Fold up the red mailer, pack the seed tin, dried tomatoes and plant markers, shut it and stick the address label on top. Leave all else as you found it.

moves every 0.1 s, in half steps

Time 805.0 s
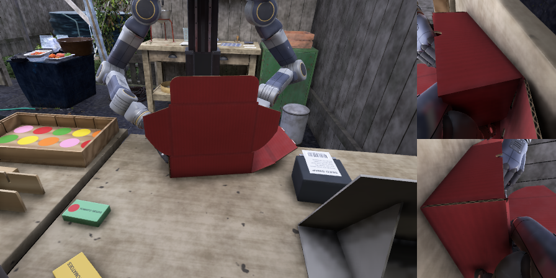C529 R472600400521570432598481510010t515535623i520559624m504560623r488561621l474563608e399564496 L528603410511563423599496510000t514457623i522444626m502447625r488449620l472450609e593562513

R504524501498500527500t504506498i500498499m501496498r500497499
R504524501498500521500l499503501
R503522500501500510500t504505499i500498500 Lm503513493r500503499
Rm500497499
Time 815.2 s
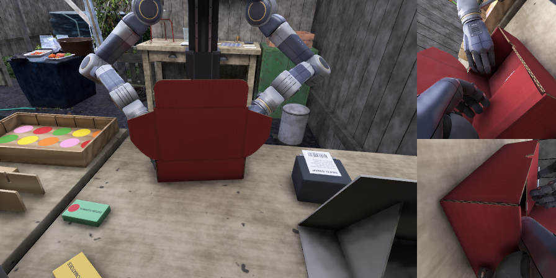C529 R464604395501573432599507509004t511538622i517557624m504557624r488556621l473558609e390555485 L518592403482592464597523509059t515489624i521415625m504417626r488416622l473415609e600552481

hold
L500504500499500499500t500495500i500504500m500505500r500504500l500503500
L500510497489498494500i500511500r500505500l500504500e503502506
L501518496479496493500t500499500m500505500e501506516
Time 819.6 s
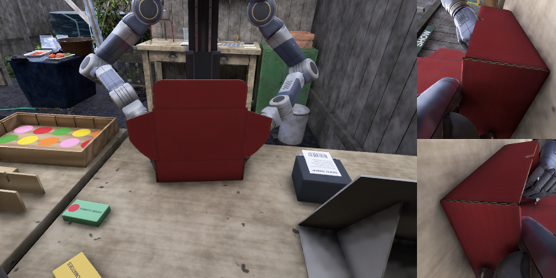C529 R463604395501573432599507508004t511538622i518557624m504557624r488556621l473557609e390556485 L523600399482567428595532506010t513465622i520442624m504440624r487437622l473434610e598558498

L499508499504498487500t511482494i500504498m500507497r500507497
L496514501504498482500t511487496i500502499m500506497r501506498l500506499e559410403
L494516503503500483500t510489497i500502499r501505498l500504499
L490518504504502487500t509491498i500502500m500505498
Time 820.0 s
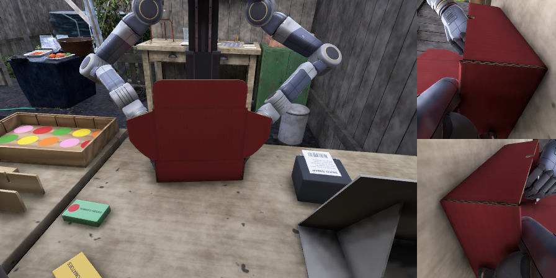C529 R463604395501573432599507508004t511538622i518557624m504557624r488556621l473557609e391556485 L523601398491569429598520507010t514465622i521440624m504439624r487438621l472437609e609538478

L491518503506500486500t502492498i500502499m500502500r500501500l501501500e474362350
L493522501505498479500t502492498
L493524498505500476500t503493498
Rt502532482m500493497r499500500 L494518500503500486500i500502500m500501500
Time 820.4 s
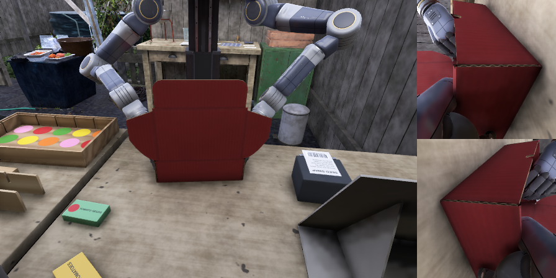C529 R463604395501573432599507508004t511538623i518557624m504557624r488556621l473557609e391555485 L523602398501571430600506507011t511466622i521439624m504439624r487439621l473438609e602512451

Lr500501500
Lt504494499i500502500
hold
L497514500t505488497i500505498m501503499r500502500
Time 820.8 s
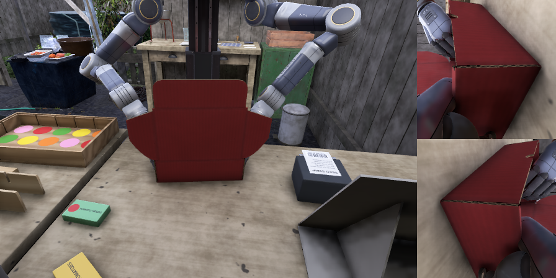C529 R463604395501573432599507508004t510538622i518557624m503557625r487557621l473557609e390555485 L523602398502571430600504507012t511466622i521439624m504439624r487440621l473438609e600511450

L500510500501500501500t506477491i500511496m501506498r501503499l500501500e511522514
L500508500500500508500t507470486i500515494m501508497r501504499e526548539
L499506501498500516500r501505498e543578573
L500504503500502520500t507470486m500509496l500501500e542610607
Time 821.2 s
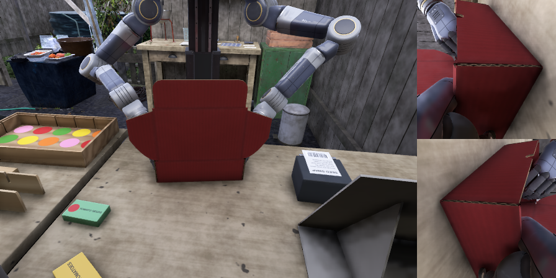C529 R463604395501573432599507508004t510538622i518557624m503557625r487557621l473557609e390556485 L523602398496571430599513508009t511465622i521441624m505440624r488440621l473439609e606519458

L500502503500502520500m500508497e526640639
L500502503500502517500t508470486i499512495l500502500e491670668
L503500500498502518500i499511496
L503496500495504521500i499512495r500505498l500503499
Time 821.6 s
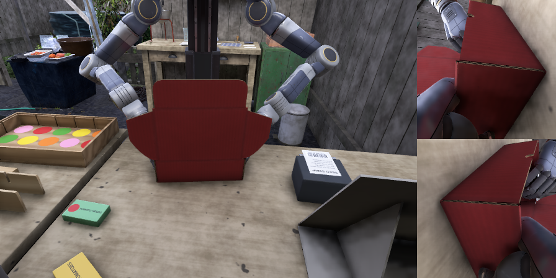C529 R463604395501574432599507508004t510538622i518557624m503557625r487557621l473557609e391556485 L523602399489571430597524509007t510465622i521443623m504441624r488439622l473436610e607544484

L503496500496504518500l500504499
Li499509496
Lm500506497l499505499
hold
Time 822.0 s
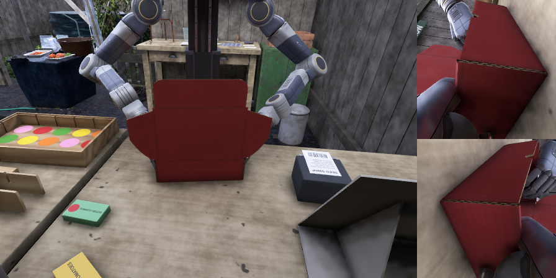C529 R463604395501573432599507508004t510538622i518557624m503557625r487557621l473557609e391556485 L523602399487570430596528510006t510465622i521445623m504442624r488439622l473435610e603553493

hold
L503504500499506499500
L500510500499506487500
L490510504499510487500e489514497
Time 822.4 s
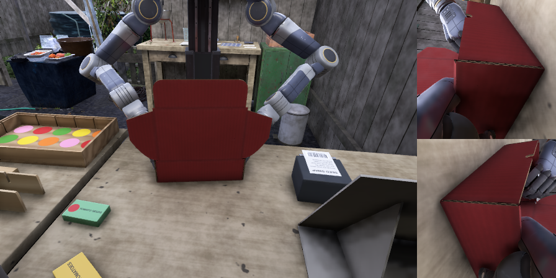C529 R463604395500573432599507508004t510538622i518557624m503557625r487557621l473557609e391556485 L523602398491570429597521508006t511464622i521445623m504442624r488439622l473437609e607545484

L491516503502504490500i499510496m500506497e430604580
L494522503507494496500e414620592
L493526501504494496500i499512495l500502500e450554535
L493528501497504489500r501504499l501502500e483516503
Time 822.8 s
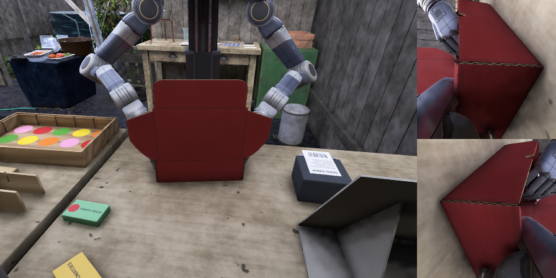C529 R463604395500573432599507508004t510538622i518557624m503557625r487557621l473557609e391556485 L523602398498572430599511509005t512462622i520443624m503441624r487440621l472439609e596560495

L493530501499504487500l501502500e484514498
L493532501500502489500l501502500e486512500
Le489508500
hold
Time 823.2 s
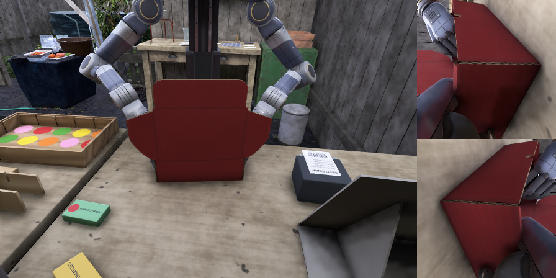C529 R463604395500573432599507508004t510538622i518557624m503557625r487557621l473557609e391556485 L523602398500572431599507507005t512462622i520443623m503441624r488440621l472440609e595561495

hold
L493538501t507475489i500510496m501506498l500502499
L493544501500500497500t505482493i500506498m501504499r500502500
L493548501500500497500t505486495i500504498m501502499r500501500l500501500
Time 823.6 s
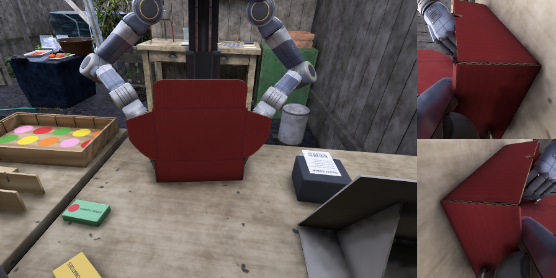C529 R463604395500573432599507508004t510538622i518557624m503557625r487557621l473557609e391555485 L523603398499572431599509507006t511463622i520443623m504442624r488441621l472440609e595561495

L494554500t505490497i500502500m500501500
Rt501532483r501495498 L497554500499500496500t505492498i500501500
L497552500t506493498i501500500r500501500
Lt506495499i500499500m500501500
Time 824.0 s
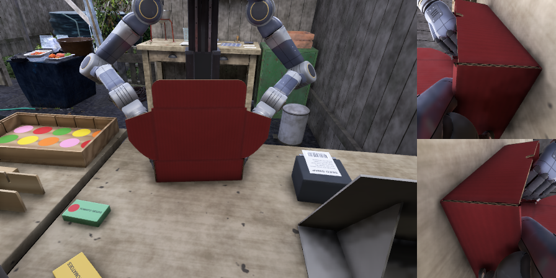C529 R463604395500573432599507508004t510538622i518557624m503556625r487556621l473557609e390555485 L523603399499574432599510508007t509464622i520442624m504441624r488440621l471440609e595561494

Lm501500500r500501500
Rr501498499 L497548497493502493500t507493499i500501500m500501500
L497540497492502486500t508481493i500507497m500504498r500503499
L499532499490502479500t509471487i500513495m500507497r500504499
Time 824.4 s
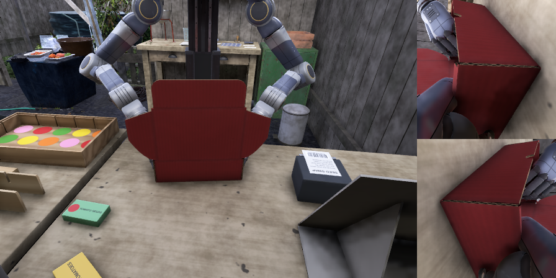C529 R463604395500573432599507508004t510538622i518556624m503556625r488556621l473557609e390555485 L523603399501575434600505508006t510463622i521442624m504441624r487440621l471440609e594561494

L497522497492502477500t509471486
L499516496492500477500t509471486i499514494m501509496r501504499l501503499
L500514497t508470486i499515494m501509497r501504499
hold
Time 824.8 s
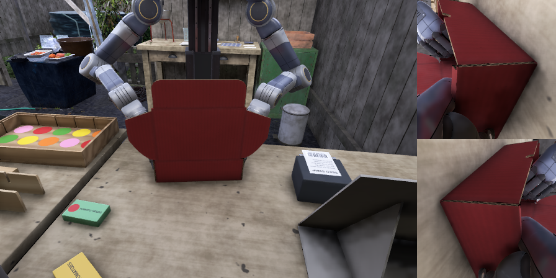C529 R463604395501573432599507509004t510538622i518556624m503556625r488556621l473557609e390555485 L523603399509573433600495507004t511461622i521442623m505442624r488442621l472443609e591564493

hold
L499514499496500496500r500504499
hold
hold
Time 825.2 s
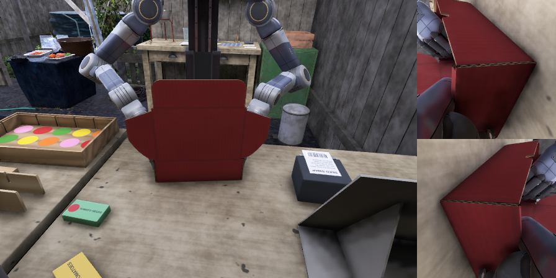C529 R463604395501573432599507509004t510538622i518556624m503556625r488556621l473557609e390555485 L523603399510573432600494507004t511461622i521442624m505442624r488443621l472443609e590564494

hold
Rr500499500 L497518497496502504500
L494522494496502513500
L493528493496502515500
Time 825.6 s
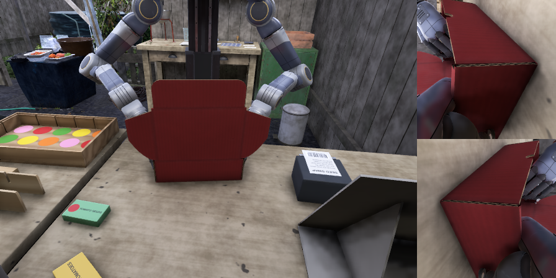C529 R463604395501573432599507508004t510538622i518556624m503556625r488556621l473557609e390555485 L523603399505573432600500507004t511463622i521444623m505444624r488443621l472443608e592563494

L494532491496502513500
L496532490496504507500t508469485r500504498
hold
L496530490494506503500
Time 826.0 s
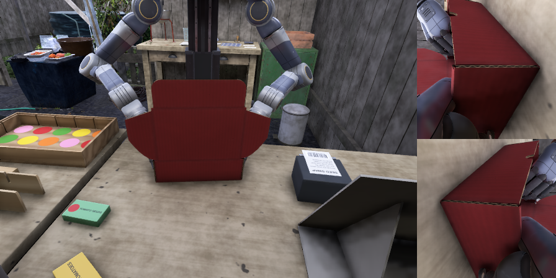C529 R463604395501573432599507508004t510538622i518556624m503556625r488556621l473557609e390555485 L522603399503573432600504509003t510463622i521445623m505444624r487443621l472442609e593562494

hold
Lr501504499
L494532491t508472487i499509496m500505497
L494540491494508503500t508478491i499506497m500504498r501503499
L494546491494508506500t507481493i500504498m500503498
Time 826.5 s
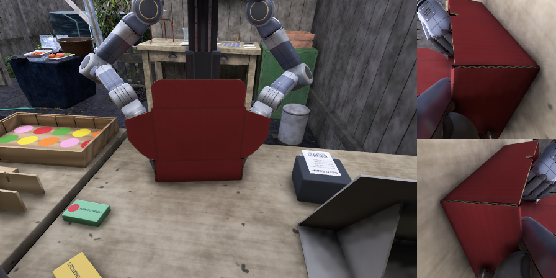C529 R463604395501573432599507508004t510538622i518556624m503556625r488556621l473557609e390555485 L522603399503573432599505510004t510464622i521445623m505444624r488443621l472442609e592563495

L494548491t507484495i500503499m500502499r500502499l501500500
Lt507486496i500501500m500501500
Lt507487497i500501500r500501500
Lt507488497i500501500m500501500l500499500
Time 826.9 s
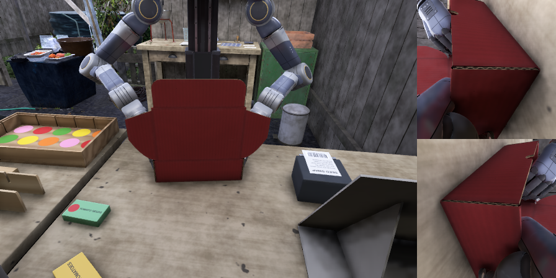C529 R463604395501573432599507508004t510538622i518556624m503556625r488556621l473557609e391555485 L522604399502574432599507511005t509464622i521445623m505444624r488443621l473442609e592563495

L496542493t505491498i500501500
L494532494494508500500t502497499i499500500m500500499r500501500l499500500
L494522497494504500500t500501500i500499500m500499500r500499500l500499500
L494510500494502500500t500502500i500498500m500498500r500498500l500498500
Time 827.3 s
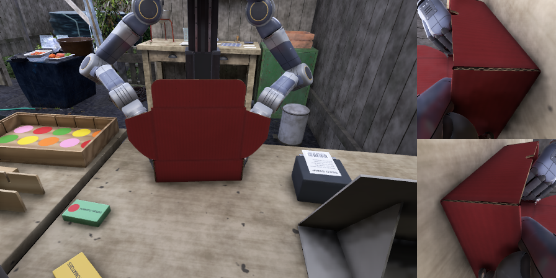C529 R463604395500573432599507508004t510538622i518556624m503556625r488556621l473557609e390556485 L522604398502575433599506511007t508466622i520445623m505443624r488443622l472441609e592563494

L497494503496502501500t501503500i500496500m500496500r500496500l501497500
L500466508501504507500t501503500i500495500m500495500r500495500l500496500
L505434517507504510500t504513501i500485502m500485501r500485500l500486500
L510414524513506513500t505524501i501477502m500483501r500480500l500481501
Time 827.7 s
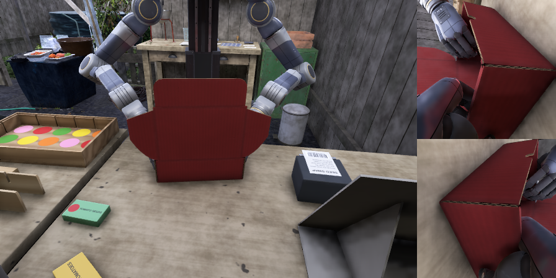C529 R463604395501573432599507509004t510538622i518557624m503557625r488556621l473557609e390556485 L523597400499577436599510509020t510472623i521438624m505436624r488435622l473435609e595560494

L511408528517508517500t505528501i500471502m500479502r500475500l499474499
L514406523521506521500t503525501i500471500m500477501r500473500l499475496
L517406517524504524500t502520500i500475499m500473501r500474500l500479493
L518406510528500526500t501515498m500478499r500482499l500486494
